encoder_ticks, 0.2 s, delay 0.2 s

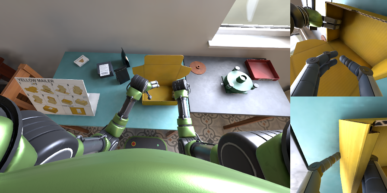R joints -5 -1 102 -34 -90 -90, 503 -228 805, 18 12 -98, -11 99 10, 3, tips 0 -1 142, 12 20 145, -12 18 146. L joints -28 0 116 -5 -99 -39, 504 -46 935, 48 -63 -61, -9 65 -75, 4, tips 0 12 146, 12 -10 147, -12 -10 147. Torso joints 638. Base. Camera 96 3 1622, 43 2 -90, 5 -100 0
1987,2037,3206,1661,1023,1027,3,0,-1,142,12,20,145,-12,18,146,1725,2051,3372,1987,925,1605,4,0,12,146,12,-10,147,-12,-10,147,638,0,0,2048

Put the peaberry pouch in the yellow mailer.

1985,2038,3206,1660,1021,1028,0,0,15,132,12,7,141,-12,0,139,1725,2051,3372,1987,925,1605,5,0,12,146,12,-10,146,-12,-10,146,638,0,0,2048
